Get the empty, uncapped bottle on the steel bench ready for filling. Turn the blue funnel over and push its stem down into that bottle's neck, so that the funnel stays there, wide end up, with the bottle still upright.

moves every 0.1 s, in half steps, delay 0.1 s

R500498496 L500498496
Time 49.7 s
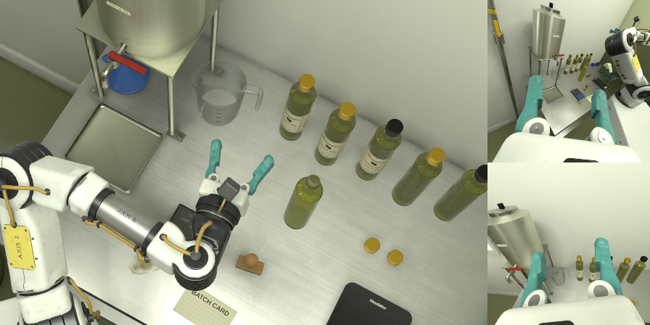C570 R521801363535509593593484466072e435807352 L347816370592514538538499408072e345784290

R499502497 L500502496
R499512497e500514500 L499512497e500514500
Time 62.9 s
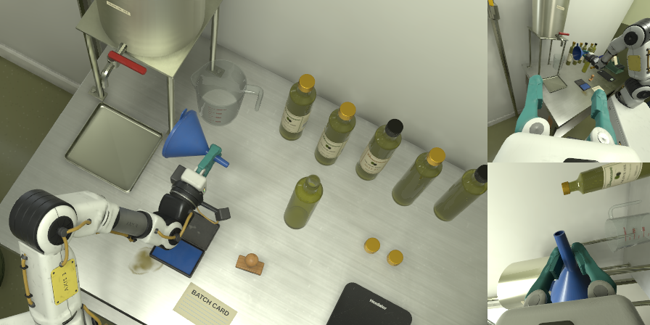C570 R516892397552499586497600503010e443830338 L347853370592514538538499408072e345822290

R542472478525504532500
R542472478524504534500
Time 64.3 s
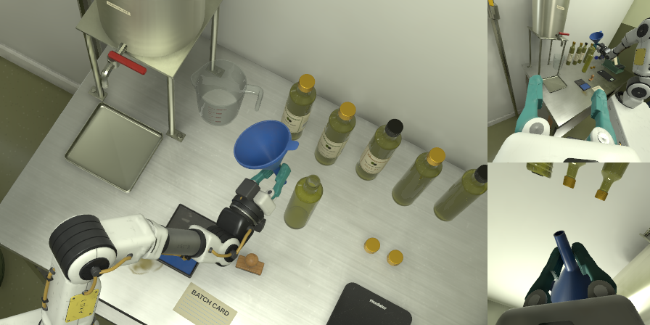C570 R548874383560496580431548554010e460825327 L347853370592514538538499408072e345822290

R549510499526504530500
R552516503527502531500
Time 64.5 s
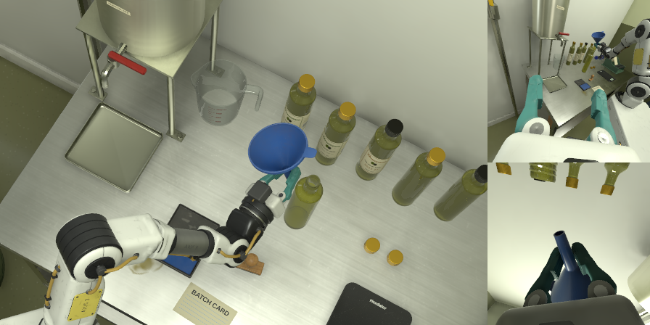C570 R553875383562496579427535559010e463827330 L347853370592514538538499408072e345822290

R551520505527502531500
R549520504526502530500
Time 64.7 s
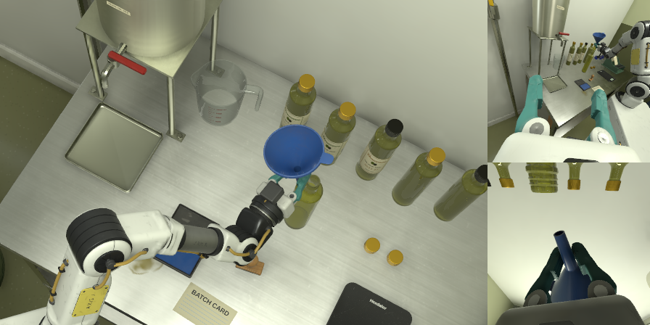C570 R557876384562495578425525561010e465829332 L347853370592514538538499408072e345822290

R539516501520502523500
R529510499515502516500
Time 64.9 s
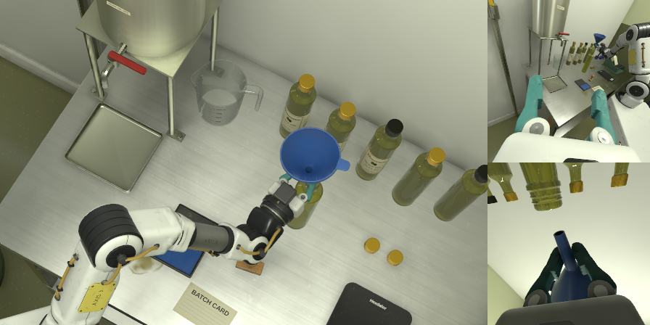C570 R563878384563495577423510564010e469832334 L347853370592514538538499408072e345822290

R516504499509502509500
R504500497
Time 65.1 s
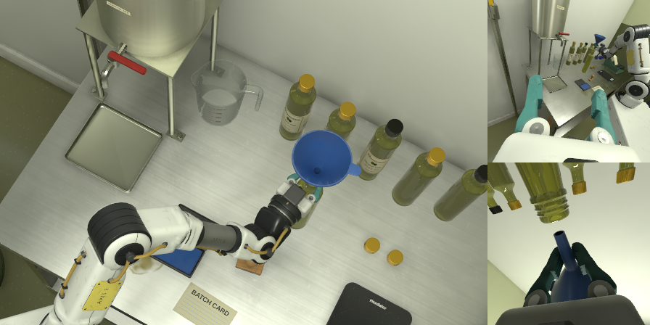C570 R566880385564495577423502564010e472834335 L347853370592514538538499408072e345822290

hold
R497496496500500500500
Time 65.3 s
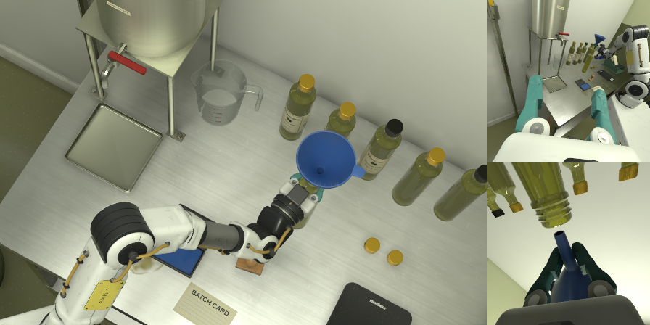C570 R567880385565494576424499565010e472834336 L347853370592514538538499408072e345822290

hold
hold
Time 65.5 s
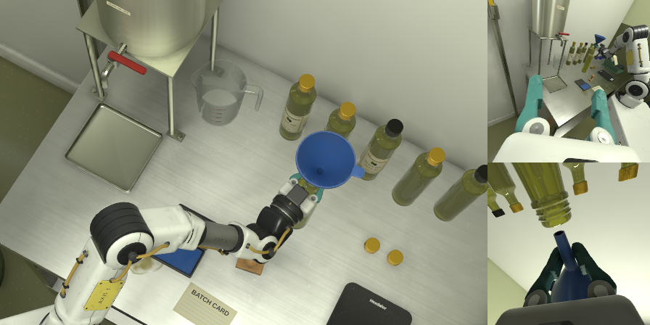C570 R567880385565494576424499565010e472834335 L347853370592514538538499408072e345822290

R497500496
R496506498
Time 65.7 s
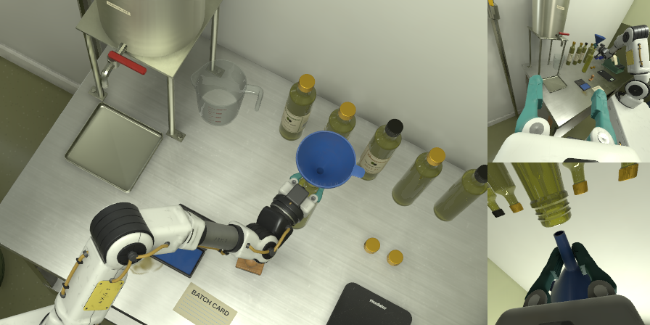C570 R567880385565494576424499565010e472834335 L347853370592514538538499408072e345822290

R495514497
R495520497499500502500
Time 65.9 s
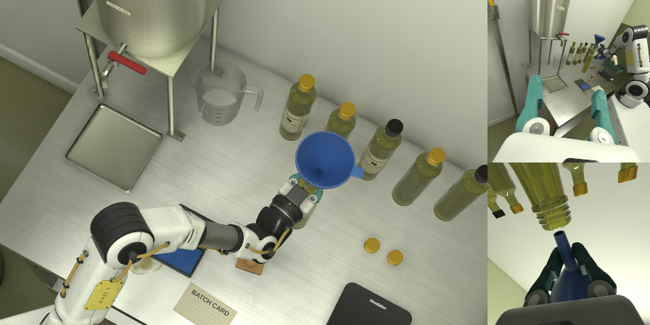C570 R567882385565494576424499565010e473835336 L347853370592514538538499408072e345822290

R496526498
R496528498
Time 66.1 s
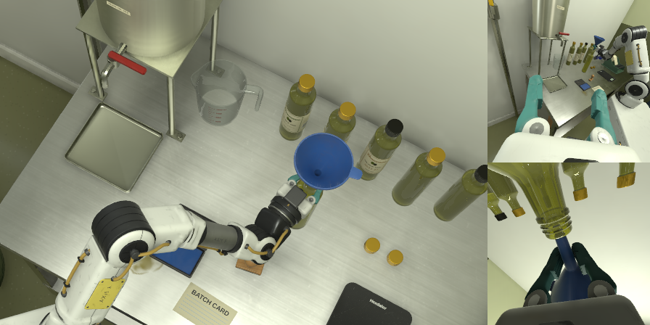C570 R566884385565495576424499565010e473835337 L347853370592514538538499408072e345822290

R499524497
R499514497500500500510
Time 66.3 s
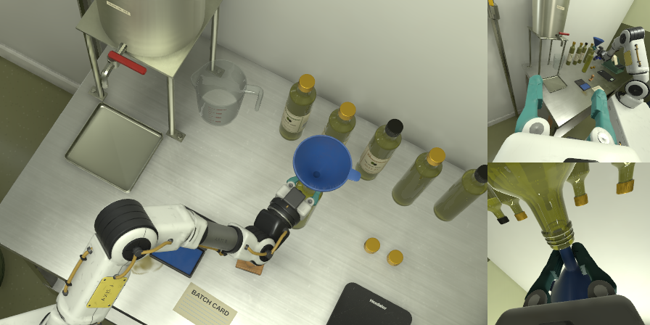C570 R566887385565495576424499565010e474837338 L347853370592514538538499408072e345822290

R497506496
hold
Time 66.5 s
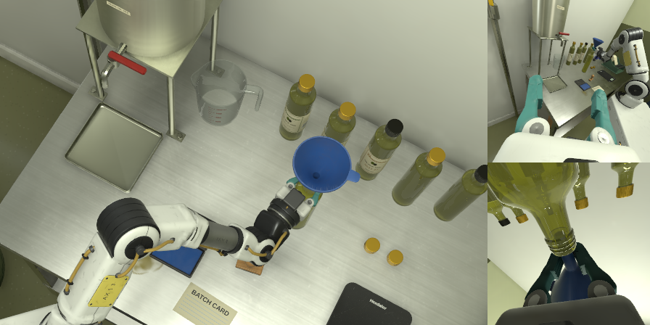C570 R566889385565495576424499565010e475838339 L347853370592514538538499408072e345822290

hold
hold
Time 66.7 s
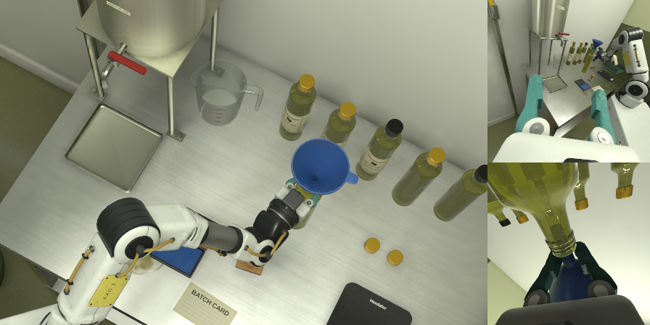C570 R566889385565495576424499565020e475838339 L347853370592514538538499408072e345822290

hold
R499496497500500500510
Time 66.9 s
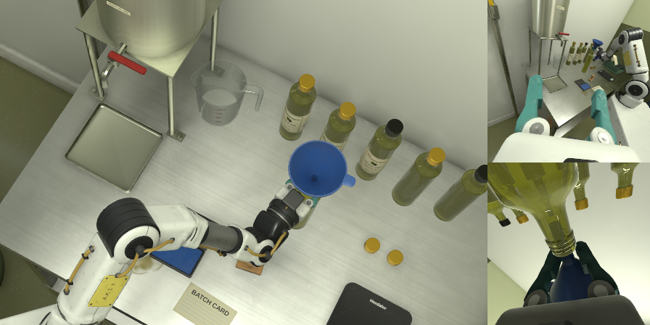C570 R566889385565495576424499565020e475838339 L347853370592514538538499408072e345822290

hold
hold
